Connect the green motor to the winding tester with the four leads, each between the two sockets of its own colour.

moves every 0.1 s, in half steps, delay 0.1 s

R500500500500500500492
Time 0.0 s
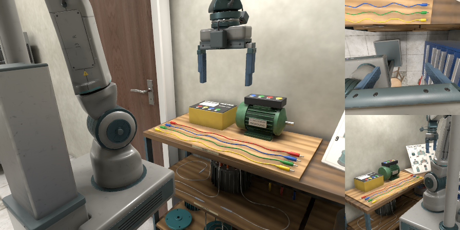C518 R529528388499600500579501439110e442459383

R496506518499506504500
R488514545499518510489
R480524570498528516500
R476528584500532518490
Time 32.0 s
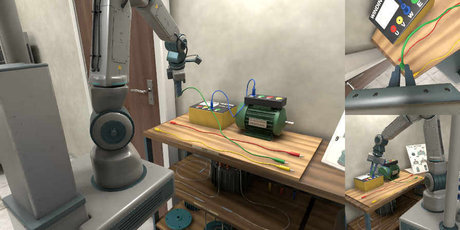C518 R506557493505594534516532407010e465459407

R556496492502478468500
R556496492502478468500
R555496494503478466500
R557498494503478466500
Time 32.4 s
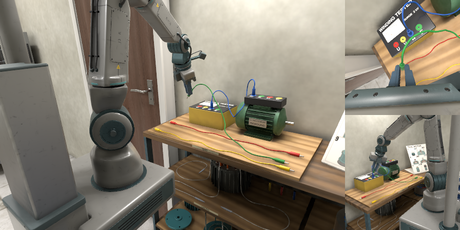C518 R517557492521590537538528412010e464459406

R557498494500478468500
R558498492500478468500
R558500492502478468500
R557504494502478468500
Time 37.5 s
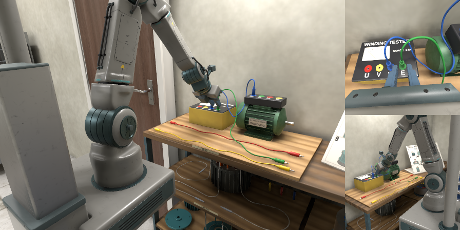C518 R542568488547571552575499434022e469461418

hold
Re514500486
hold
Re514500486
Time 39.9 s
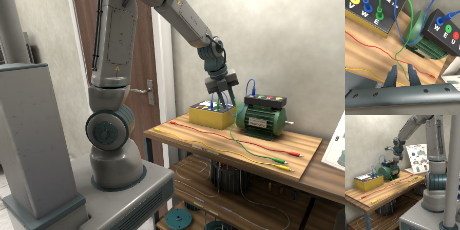C518 R551563452533594511594468490025e473460401

R523502451468478498500
R525504451468478498500
R525504451468478498500
R523504451468478498500
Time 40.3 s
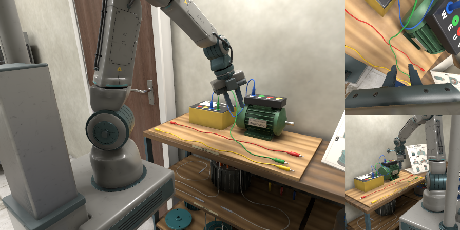C518 R556564442533594495594467513028e477461401

R523506451468478498500
R525510453466478497500
R525512453466478497500
R524514455468478498500
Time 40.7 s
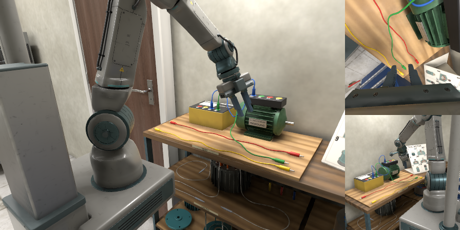C518 R561565432537591479589472535028e481462402

R524516455468478498500
R524520459468478498500
R524526461468478498500
R523530465468478498500
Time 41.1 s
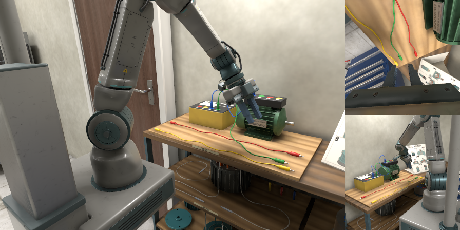C518 R566569423542584466582481554028e487464403

R523534467468478498500e545520508
R522540471468478498500
R522548471470480498500
R521554477478484499500
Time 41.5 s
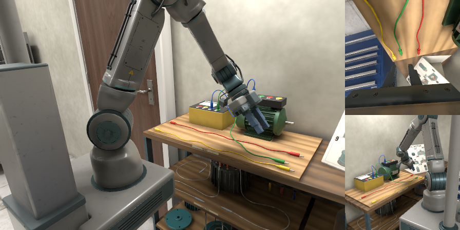C518 R570576416549575455572494569028e497469405

R519552482488492500500
R514542488494498499500
R507522493
hold
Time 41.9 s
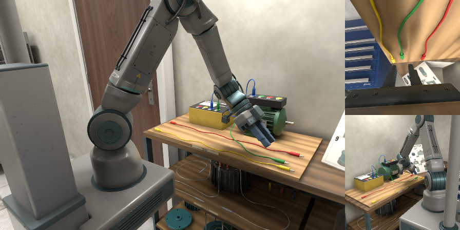C518 R574586413552571451568500573028e505473407

hold
hold
R507516493
R516530484
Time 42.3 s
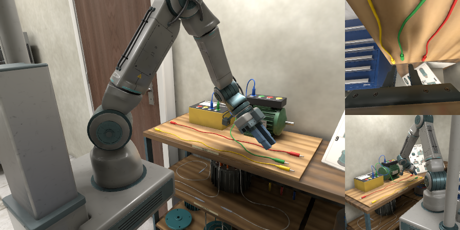C518 R574586413552570452568500573028e505474407

R523540479
R521538479
R517530482
R512522487
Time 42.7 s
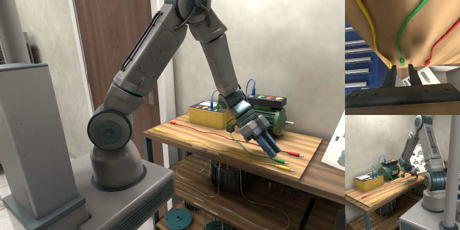C518 R578594409552571451568500573028e512478407

R507512495
hold
R500500500
R500500500500500500472
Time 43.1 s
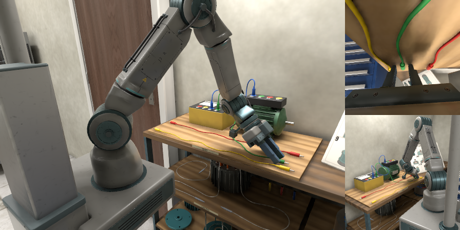C518 R579596408552571452568500573028e513479407

hold
hold
hold
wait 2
R498464500502500500500e476480485
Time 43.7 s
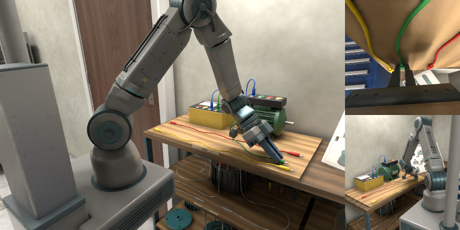C518 R579596408552571452568500573010e513480407

R498430500506504501500
R498412500516510500500
R500418500526518502500
R500424498532522502500
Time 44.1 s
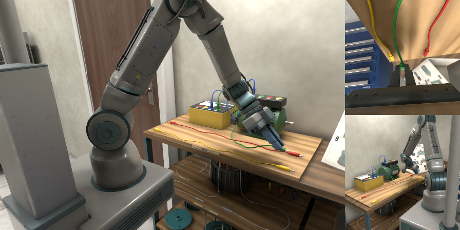C518 R579581408548575456573493568010e501471402

R500430498532522502500
R500434500532522500500
R500436500532522500500
R498436498532522502500
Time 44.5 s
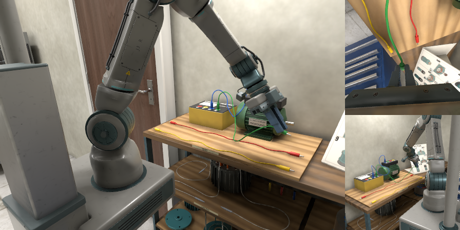C518 R579567407542585467583480552010e490465397

R498436500532522502500
R499438504534522503500
R499438508534522503500
R500440514532524502500
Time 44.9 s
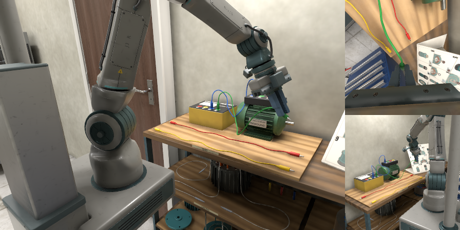C518 R578554408536591481590471533010e482462394

R501442524532522502500
R501450536532522502500
R502456543532522502500
R503466553532522502500
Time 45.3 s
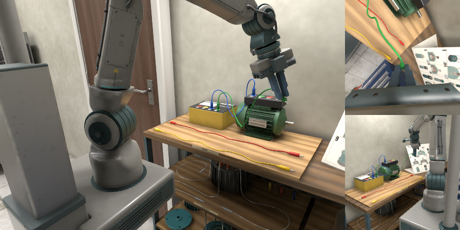C518 R579544414533594497594467510010e479461393

R504474559532522502500
R503484563534522503500
R503490565534522501500
R505494565532524500500
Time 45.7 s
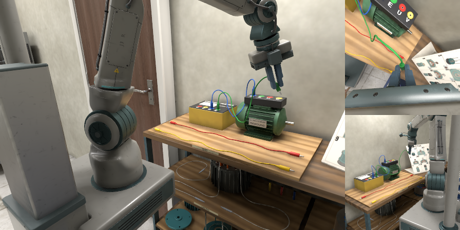C518 R580540425533594511594468491010e479461394

R503494567532522502500e509502495
R505496567532522502500
R505496563532522502500
R505496567534522501500
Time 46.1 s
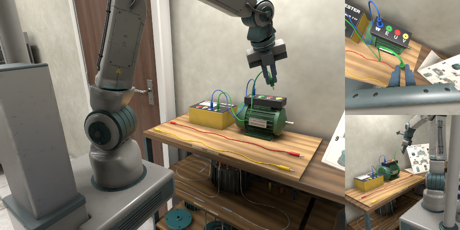C518 R581539441535589528591475466010e481462393

R503496567534522501500
R505498567532522502500
R505502567532522502500
R507506568532522502500
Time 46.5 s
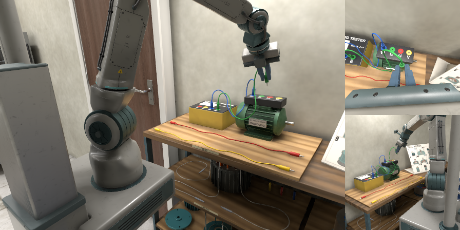C518 R582538455540581542584486447010e483462394

R509512566532522500500
R513526564528520500500
R516542561524516501500
R514548544514510502500
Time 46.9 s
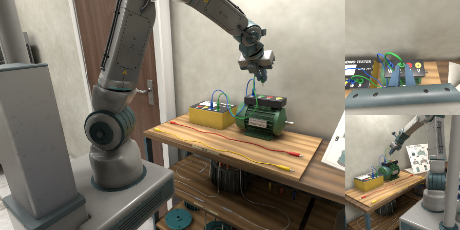C518 R585544468546572551575498434010e489465395

R513544526506504501500
R507526511
hold
hold
